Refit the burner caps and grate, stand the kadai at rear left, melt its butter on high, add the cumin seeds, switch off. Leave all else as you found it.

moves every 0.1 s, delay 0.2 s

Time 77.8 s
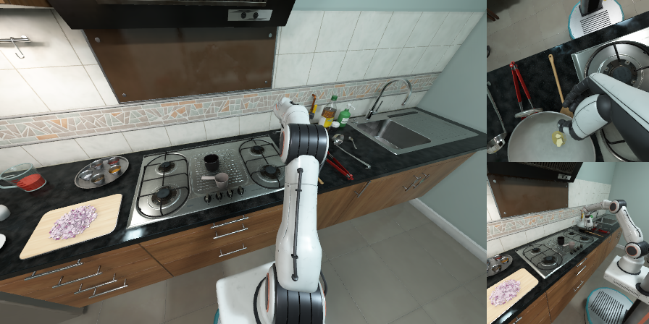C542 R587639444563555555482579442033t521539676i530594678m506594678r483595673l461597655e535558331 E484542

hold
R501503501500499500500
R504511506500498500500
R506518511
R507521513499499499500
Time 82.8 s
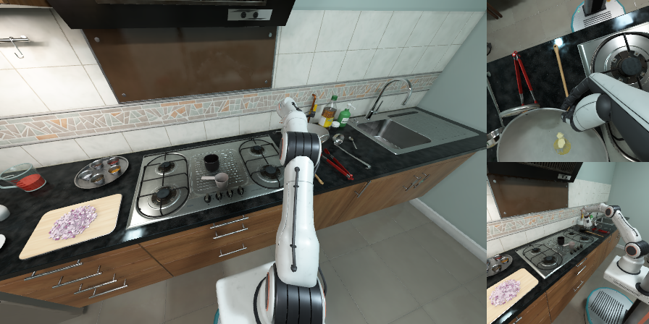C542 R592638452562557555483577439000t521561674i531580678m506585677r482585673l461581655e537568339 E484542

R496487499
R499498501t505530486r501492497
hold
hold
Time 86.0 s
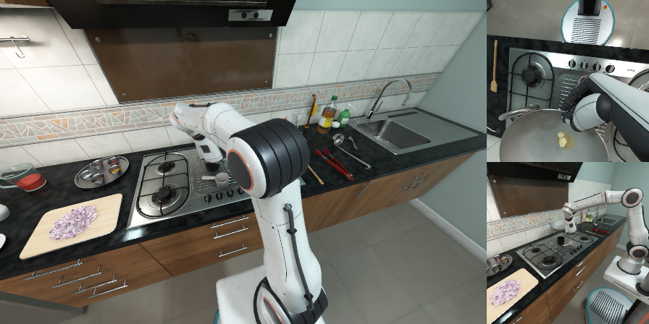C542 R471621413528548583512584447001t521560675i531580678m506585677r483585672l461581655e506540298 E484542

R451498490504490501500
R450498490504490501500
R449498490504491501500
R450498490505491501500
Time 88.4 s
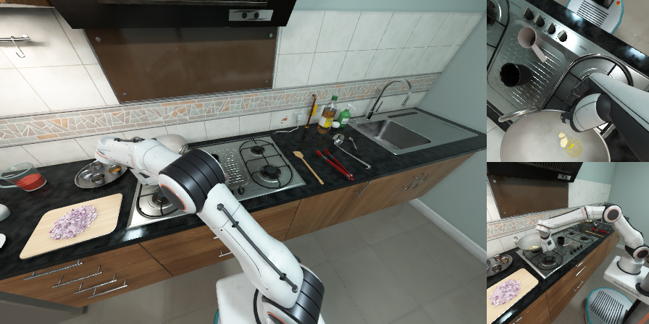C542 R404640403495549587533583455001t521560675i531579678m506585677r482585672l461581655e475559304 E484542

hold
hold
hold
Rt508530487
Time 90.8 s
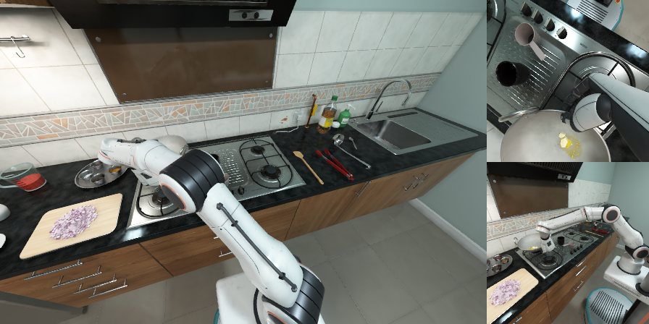C542 R404645405494549587531584455000t522560675i531579678m506584677r482584671l461581655e474561305 E484542

R501506500
R501504500
hold
Rt505528488i497478491
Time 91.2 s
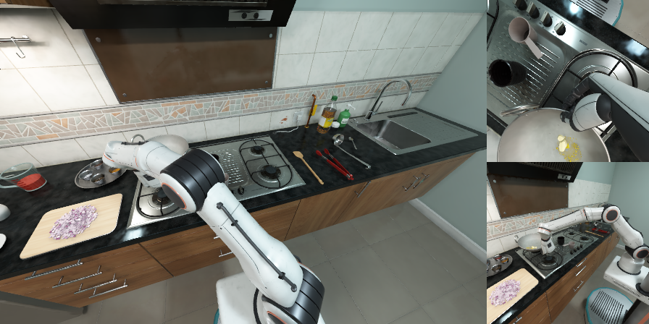C542 R403647405493549587529585455000t524561675i531579678m505583677r483581670l461581655e474561306 E484542

R501500499
hold
hold
hold
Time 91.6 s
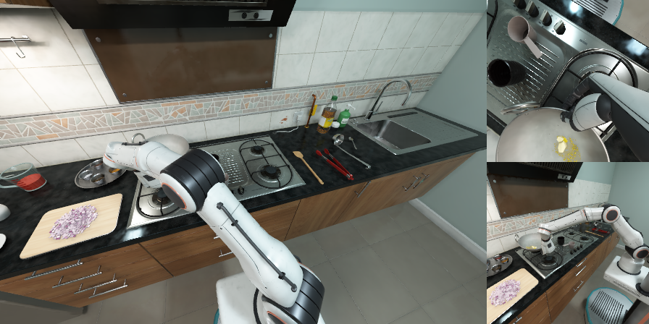C542 R403647405493548587529585455000t523561675i530579678m505583677r483581670l461581655e474560306 E484542

hold
R501497499503500500500
hold
hold
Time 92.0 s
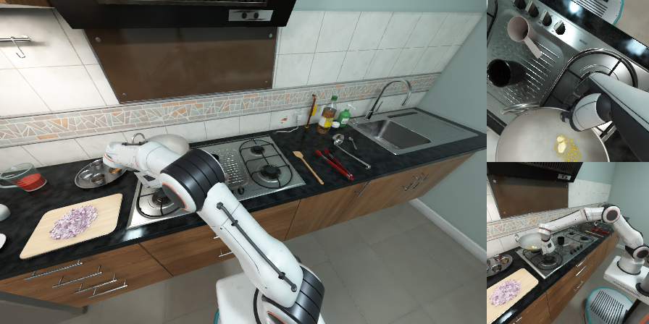C542 R403647405493548587529585456000t523561675i530579678m505583677r483581670l461581655e474560305 E484542

hold
R502497499503500500500t504528488i498478490r500496499
hold
hold
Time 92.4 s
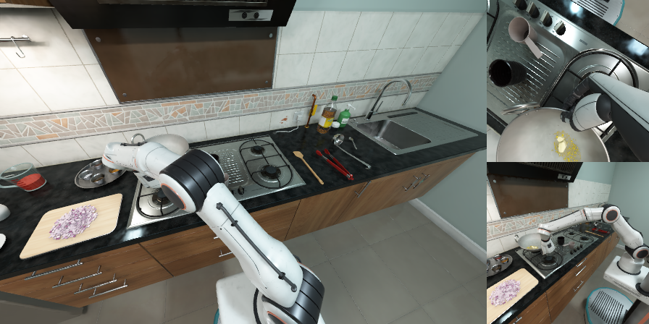C542 R404647404493548588530585456000t523561675i530579678m505583677r483581670l461581655e474561305 E484542

hold
R500499500499500501500t504523491i499482493m501492497r501496499
Rt501509497i500493498m501497499r500499499
Rt500499500i500501500m500501500r500501500
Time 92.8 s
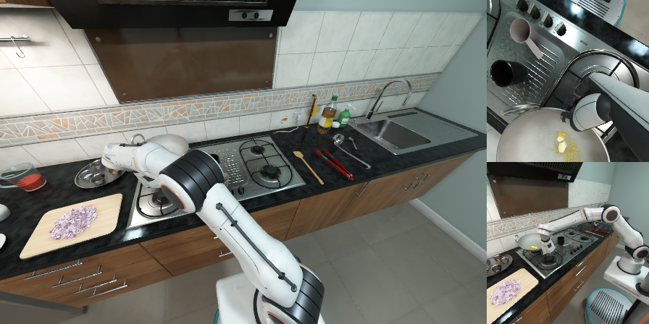C542 R403647405494550587531584454000t522561675i529579678m505582677r483580670l461581655e474561306 E484542

Rt500499500m499502500r500502500l500502500
R502500498502500501500t500499500i500502500m499502500r500503500l500503500
Rt500500499i500503500m500503500r500503500l500503500
Rt500496499i500505500m500505500r500506501l500506500
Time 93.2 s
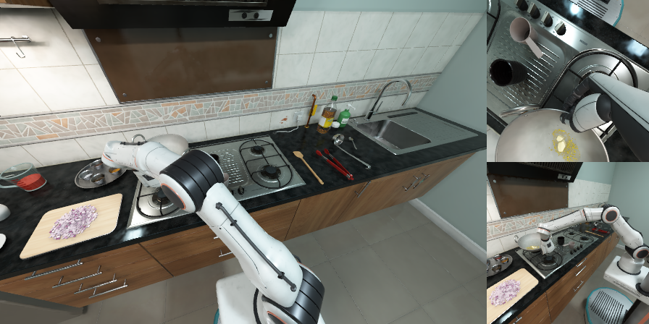C542 R403647405493549587530584455005t522556676i529581678m505584677r483583670l461582655e474561306 E484542

Rt500488500i500508500m501508501r500509502l500510500
Rt499487500m501505501r500507502
Rt499490501m501501501r500502501
Rt500495501i501503500m500500501r500501500l500503500
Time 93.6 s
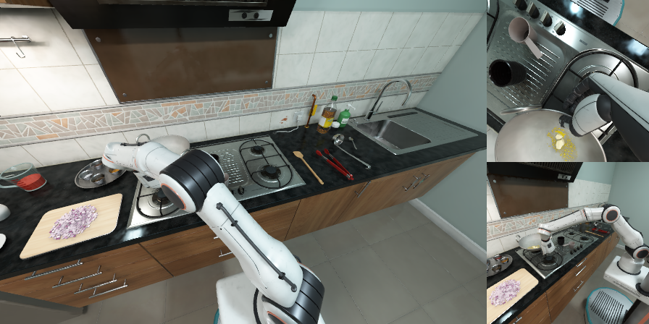C542 R403647404493548587530585456024t522545676i529589678m505592677r482592672l461592655e474561305 E484542

R503494496499500502500t500494501i501508500m500506500r500506500l500508500
R505489491498500502500t500494500i500508500m500507500r500508500l500508500
R508481485m500506500
R510476481i500502500
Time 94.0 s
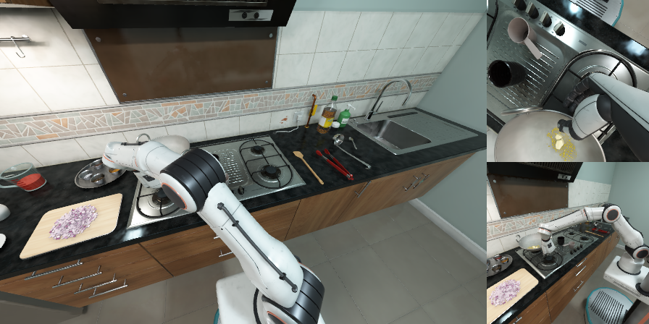C542 R404645403492549587529585455038t521537677i530597678m506596678r482597672l460600655e476558304 E484542

R511472479
R511472478500500500500
R509478483
R506486489
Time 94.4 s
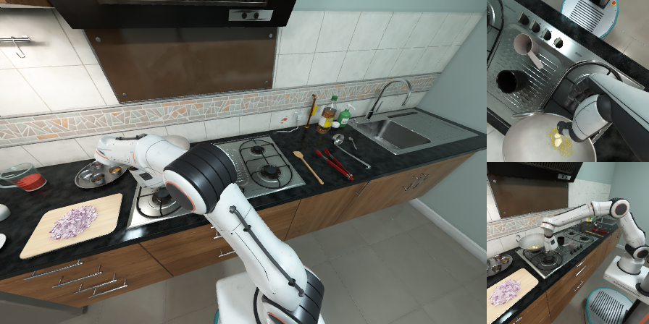C542 R408635394491549587529585455043t521535676i530598678m506599678r482600672l460602655e483550298 E484542

R503494496
hold
hold
R501499499
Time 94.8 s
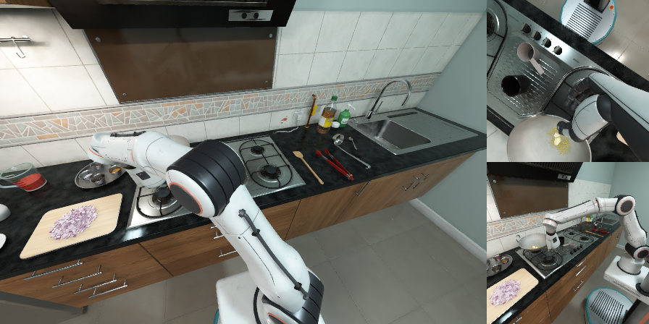C542 R409631391492549587529584455043t521535676i530598678m506599678r482600672l460602655e485548296 E484542

hold
hold
R502499499
R502500498
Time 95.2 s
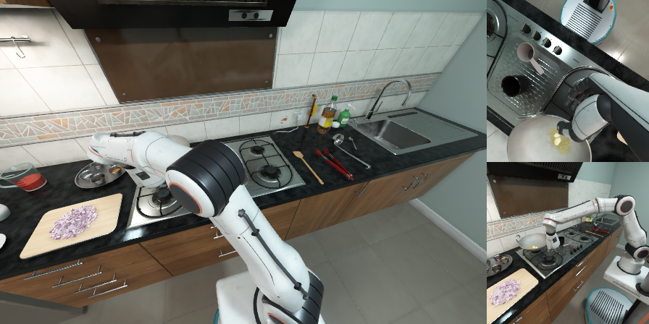C542 R409631391492549587529584455043t521535676i530598678m506599678r482600672l460602655e484549296 E484542

hold
hold
hold
hold
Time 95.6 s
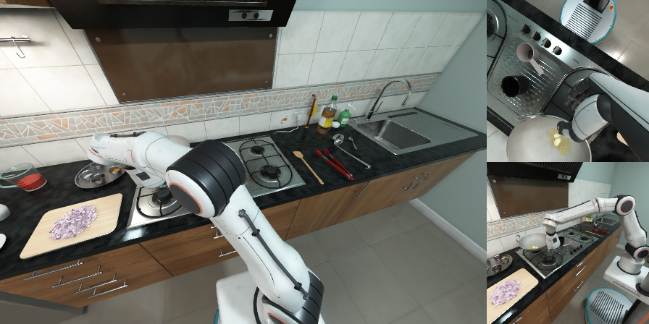C542 R409631391492549587529584455043t521535676i530598678m506599678r482600672l460602655e485548296 E484542

hold
hold
hold
Rt500498501i499503501m500499499
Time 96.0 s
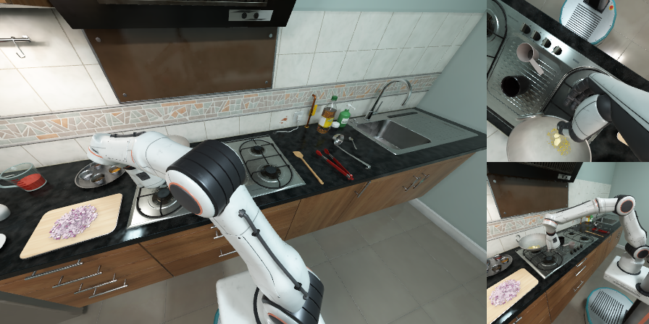C542 R409631391492549587529584455043t521535676i530598678m506599678r482600672l460602655e485548296 E484542

Rt500488502i498515503m500487492r500492497l501499499
Rt500471502i496532502m501469469r501474480l505481493
Rt501463500i494536499m502469448r503459453l509460473
Rt501465497i494531495m506481445r503470439l508459448
